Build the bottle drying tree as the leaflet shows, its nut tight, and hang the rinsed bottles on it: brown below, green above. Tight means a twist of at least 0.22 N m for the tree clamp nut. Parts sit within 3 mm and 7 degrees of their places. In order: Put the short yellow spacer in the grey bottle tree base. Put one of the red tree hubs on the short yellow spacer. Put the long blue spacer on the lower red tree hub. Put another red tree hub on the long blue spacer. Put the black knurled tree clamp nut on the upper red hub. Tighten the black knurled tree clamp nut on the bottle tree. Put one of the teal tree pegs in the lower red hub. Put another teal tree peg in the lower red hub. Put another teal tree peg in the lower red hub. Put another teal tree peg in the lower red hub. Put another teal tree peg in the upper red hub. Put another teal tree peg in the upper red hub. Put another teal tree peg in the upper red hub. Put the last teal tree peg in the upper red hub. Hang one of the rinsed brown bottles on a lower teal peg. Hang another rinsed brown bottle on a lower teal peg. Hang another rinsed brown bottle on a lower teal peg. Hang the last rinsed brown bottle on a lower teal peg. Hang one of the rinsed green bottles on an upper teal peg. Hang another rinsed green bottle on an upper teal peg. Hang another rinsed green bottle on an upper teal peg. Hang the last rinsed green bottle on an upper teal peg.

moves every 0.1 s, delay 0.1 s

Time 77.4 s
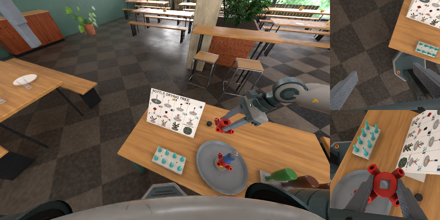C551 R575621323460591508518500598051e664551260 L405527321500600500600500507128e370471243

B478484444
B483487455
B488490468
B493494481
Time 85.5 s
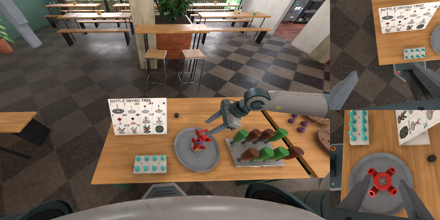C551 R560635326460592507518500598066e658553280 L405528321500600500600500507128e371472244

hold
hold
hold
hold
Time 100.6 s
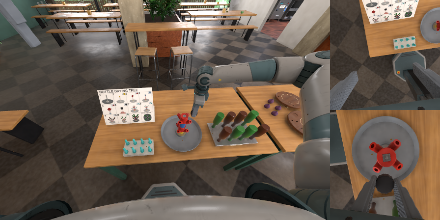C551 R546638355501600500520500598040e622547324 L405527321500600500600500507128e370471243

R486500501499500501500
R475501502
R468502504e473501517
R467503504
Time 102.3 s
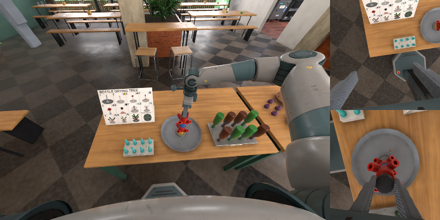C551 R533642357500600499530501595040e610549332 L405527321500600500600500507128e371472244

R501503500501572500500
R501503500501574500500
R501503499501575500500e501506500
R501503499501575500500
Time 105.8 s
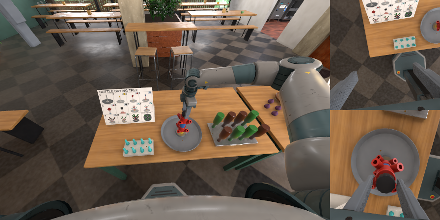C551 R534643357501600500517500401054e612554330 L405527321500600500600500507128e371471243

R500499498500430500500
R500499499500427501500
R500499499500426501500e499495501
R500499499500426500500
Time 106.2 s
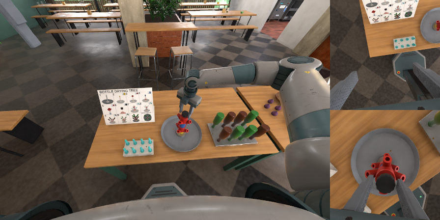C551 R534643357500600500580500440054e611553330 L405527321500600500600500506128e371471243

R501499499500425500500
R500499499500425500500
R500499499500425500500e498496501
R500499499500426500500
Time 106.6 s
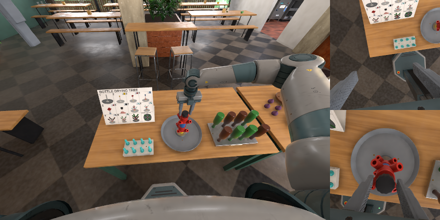C551 R534643357500600500598500518054e611552330 L405527321500600500600500507128e371471243

R500499499500426500500
R501500499499426500500
R501500499499426500500e498498501
R501500499499426500500
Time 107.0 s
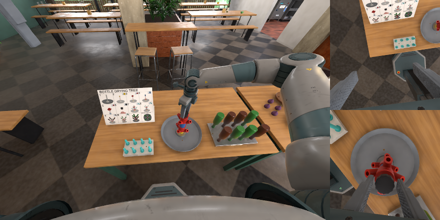C551 R534643357500600500554500584054e611551331 L405527321500600500600500506128e371471243

R501499499500426500500
R501499498500426500500e498497501
R501499498500425500500
R500499499499425500500
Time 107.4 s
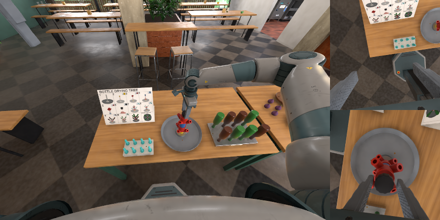C551 R534643357500600500475501597054e610550331 L405527321500600500600500507128e371471243

R500499499499426500500e496496502
R500499499499426500500
R501499499500426500500
R501499499500426500500
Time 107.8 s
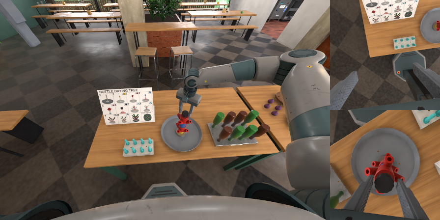C551 R534643357501600499412501548054e610549331 L405527321500600500600500507128e371471243

R501499499500426500500e498497501
R501499499499426500500
R500499499499425500500
R500499499499425500500e498497501
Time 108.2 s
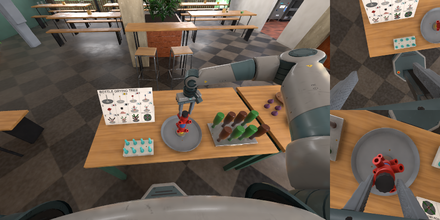C551 R534643357501600500405501468054e609548331 L405527321500600500600500506128e371471243

R500499499500429500500
R500499499500449500500
R501499499500471500500
hold
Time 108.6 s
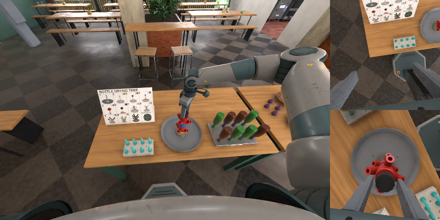C551 R533643357501600500449501414054e609547332 L405527321500600500600500507128e371471243

hold
hold
hold
R500499499500501500474
R500499499500505500500
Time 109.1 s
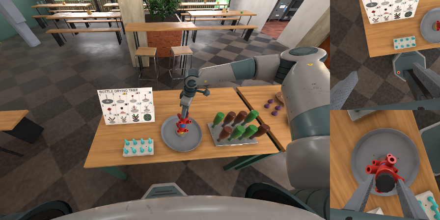C551 R534643357501600500454500411054e609547332 L405527321500600500600500507128e371471243

R500499499501524500500
R501499499501545500500e500501500
R501499499501562500500
R500499499501570500500
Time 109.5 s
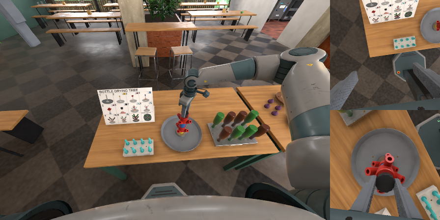C551 R533643357501600500437501422040e609547332 L405527321500600500600500507128e371471243

R500499499501573500500e498502501
R500499499501574500500
R500500498501574500500
R499500498501574499500
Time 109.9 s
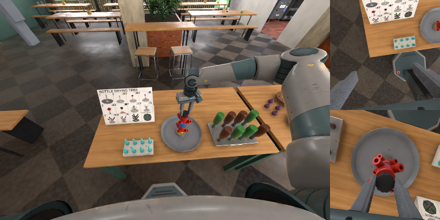C551 R534642357501600499401501490040e609547331 L405526321500600500600500506128e371471243

R499500498500575499500e499503501
R499500498500575500500
R498500498500575500500
R498500499500574500500e498503501
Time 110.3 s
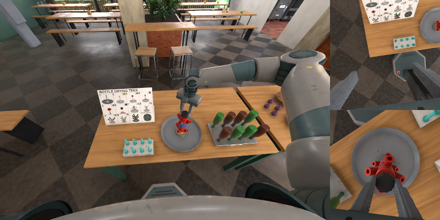C551 R534643357501600500425501566040e610549331 L405527321500600500600500506128e370472243

R498500499500574500500
R497500499500574500500
R497500500500574500500e499503500
R497500500501574501500
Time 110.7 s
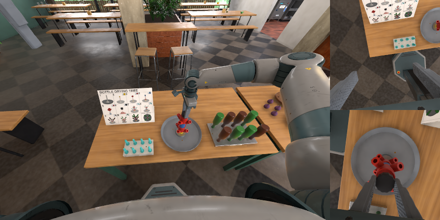C551 R534644357501600499497501600040e610551331 L405528321500600500600500506128e370472243

R497500500501574501500
R497500501501575501500
R497500501501575500500e500503500
R498500501501575500500
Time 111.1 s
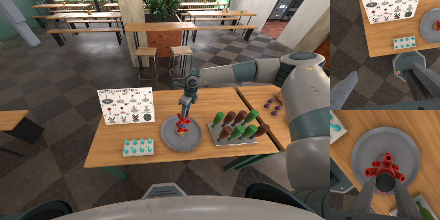C551 R534643357500600499571501570040e611551331 L405526321500600500600500507128e370471244

R498500502502574500500
R498500502502574500500e498503501
R499500502502574499500
R499500502501574499500
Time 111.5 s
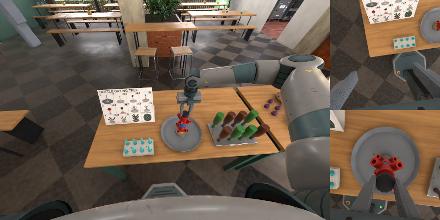C551 R534643357500600499600500496040e611552331 L405527321500600500600500507128e370471244

R499500502501574499500
R500500502501575499500e496503502
R500500502501575499500
R500500501501571499500
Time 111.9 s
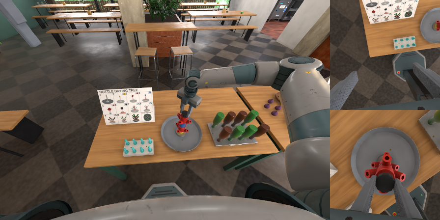C551 R533643357500600500565500424040e612554331 L405527321500600500600500507128e371471244

R500500501500551499500
R500500501500529499500
hold
R501500500500504500500
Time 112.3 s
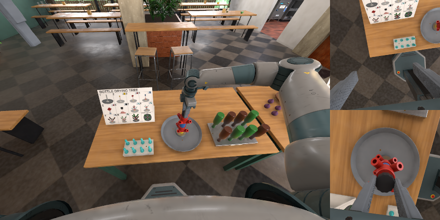C551 R533643357501600500508500400040e611554331 L405527321500600500600500507128e371471244

hold
hold
hold
R501499499
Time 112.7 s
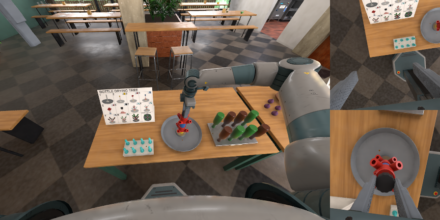C551 R534643357501600500504500400040e611554331 L405527321500600500600500507128e371471243

hold
hold
hold
R501499499500500500500
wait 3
R501499500500499500514
R501500500500495500500
R500500500500476500500
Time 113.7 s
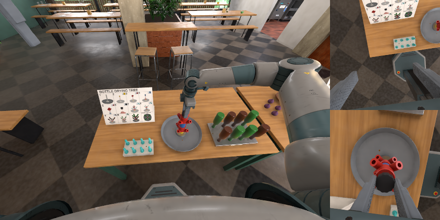C551 R534643357501600500504500400051e611554330 L405527321500600500600500506128e371471243

R500500499500455500500
R500499499500437500500e498497501
R500499499500429500500
R500499499500427500500
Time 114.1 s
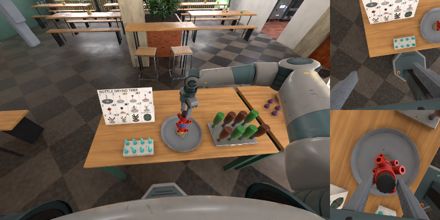C551 R533643357501600500541500409054e611554330 L405527321500600500600500506128e371471243

R500499499500426500500e499495501
R500499499500426500500
R500499499500426500500
R501499498499426500500e498496502
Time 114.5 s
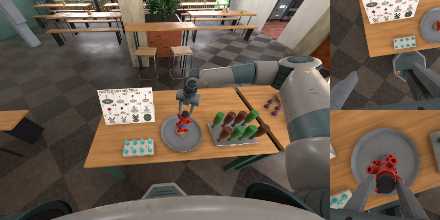C551 R533643357500600501595500467054e611553331 L405527321500600500600500507128e371471243

R501499499499426500500
R501499499499426501500
R500499499500425501500e497498501
R500499499500425501500
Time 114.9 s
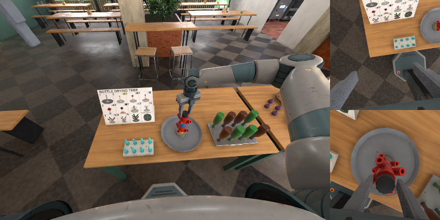C551 R533643357500600500588500547054e611551331 L405527321500600500600500506128e371471243

R501499499500425500500
R501499498500426500500e498496501
R501500498500426500500
R501499499499426500500
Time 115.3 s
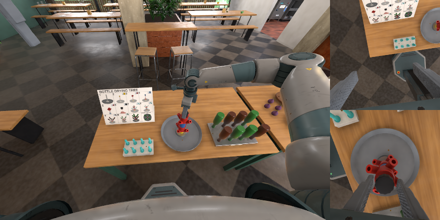C551 R533643357500600500525500597054e610550331 L405527321500600500600500507128e371471243

R501499499499426500500e496497502
R501499499499426500500
R501499499500426500500
R500499499500426500500e498497501
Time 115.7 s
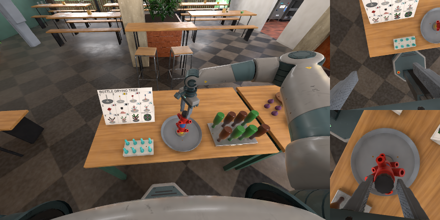C551 R533643357501600499447501585054e610550331 L405527321500600500600500506128e371471243

R500499499500426500500
R500499499500426500500
R501499499499425500500e498497501
R501500499499425500500
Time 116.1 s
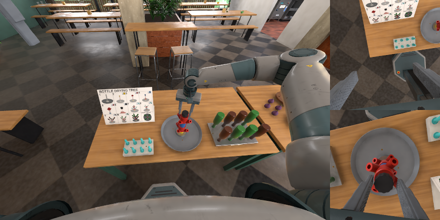C551 R533642357501600500402501519054e609548331 L405526321500600500600500507128e371471243

R501500499499426500500
R501499499500426500500e498497501
R501499499500430500500
R501499499500448500500
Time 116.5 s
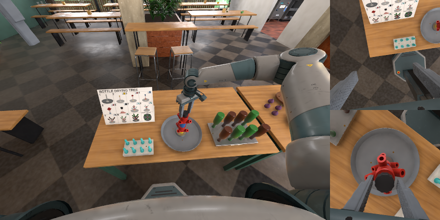C551 R533643357501600499419501441054e609547332 L405526321500600500600500506128e371471243

hold
R501499499500488500500
hold
hold
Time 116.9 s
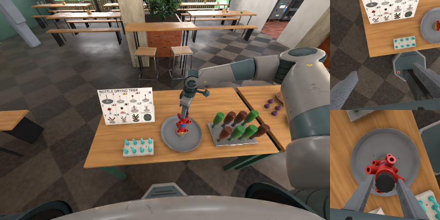C551 R534643357501600500453501412054e609547332 L405527321500600500600500506128e371471243

R500499499
R500499499500500500474
R500499499500501500500
R501499499500513500500
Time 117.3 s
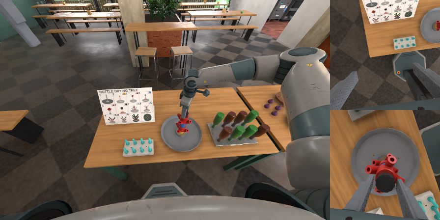C551 R533643357501600500454501411041e609547332 L405527321500600500600500507128e371471243

R501499499500535500500
R501499499501555500500e500501500
R501499499501568500500
R500499499501572500500
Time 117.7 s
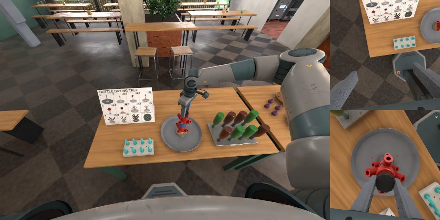C551 R534643357501600500430501428040e609548331 L405527321500600500600500507128e371471243

R500500498501574500500e498503501
R500500498501574500500
R499500498501574500500
R499500498500574500500e498503501
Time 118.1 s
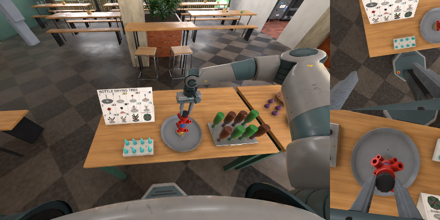C551 R534643357501600500400501500040e609548331 L405526321500600500600500506128e371471243

R499500498500574500500
R498500498500574500500
R498500498500574500500
R498500499500574500500e498504501
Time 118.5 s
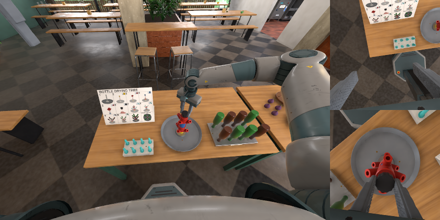C551 R534643357501600500432501573040e610549331 L405526321500600500600500507128e370471243

R497500499500575500500
R497500499500575501500
R497500500501574501500
R497500500501574501500e500505500
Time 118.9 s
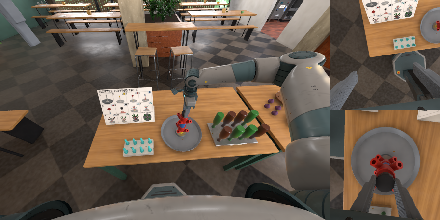C551 R534643357501600499508501600040e610550331 L405526321500600500600500507128e370471243

R497500500501574501500
R497500501501574500500
R497500501501574500500e499503501
R497500502502574500500
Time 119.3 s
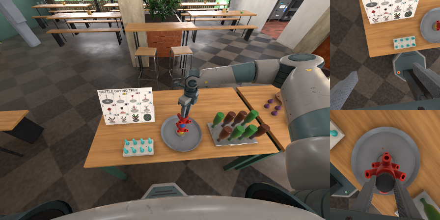C551 R534643357500600499578501563040e611552331 L405527321500600500600500506128e370471244

R498500502502575500500
R498500502502575499500e498504501
R499500502502575499500
R499500502501574499500
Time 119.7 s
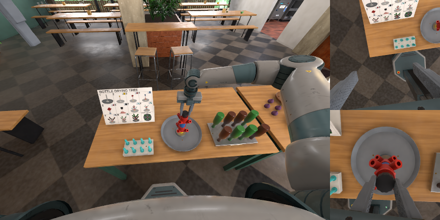C551 R534643357499600499599501485040e611553331 L405526321500600500600500507128e371471244

R499500502501574499500e496504502
R500500502501574499500
R500500502501574499500
R500500501500562499500e496503502
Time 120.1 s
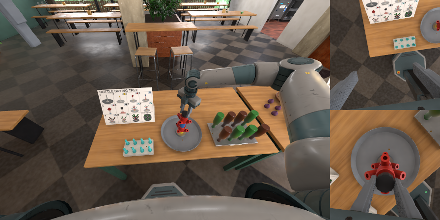C551 R533643357500600500557500418040e612554331 L405527321500600500600500507128e371471244

R500500501500540499500
hold
R501500501500507500500
hold
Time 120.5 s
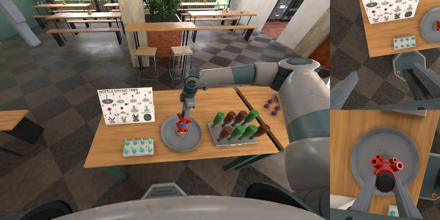C551 R533643357501600500506500400040e611555331 L405527321500600500600500506128e371471244

hold
hold
R501499499
hold
hold
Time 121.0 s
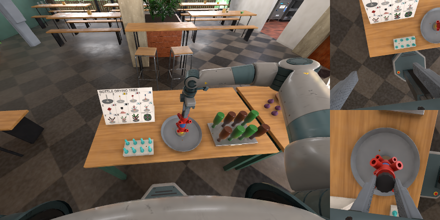C551 R533643357501600500504500400040e611555331 L405527321500600500600500507128e371471243

hold
R501499499500500500500
hold
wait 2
R501499499500500500514
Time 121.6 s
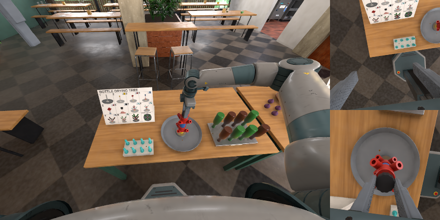C551 R533643357501600500504500400040e612555330 L405527321500600500600500506128e371471243

R501499500500499500500
R500500500500495500500
R500500500500476500500
R500500499500454500500
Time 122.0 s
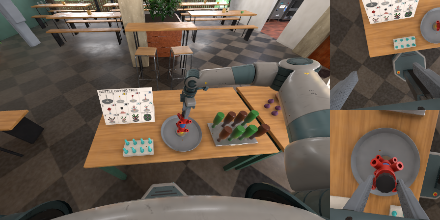C551 R533643357501600500507500400054e611555330 L405527321500600500600500507128e371471243

R500499499500437500500e498496501
R500499499500430500500
R500499499500427500500
R501500499500426500500
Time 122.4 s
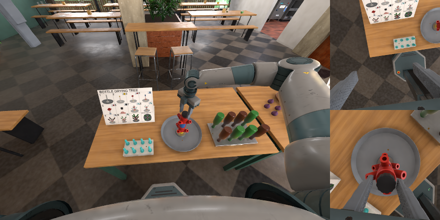C551 R533644357500600500567500425054e611554330 L405527321500600500600500506128e371472243

R501499499500426500500e499495501
R501499499500426500500
R500499499500426500500
R500499498499426500500
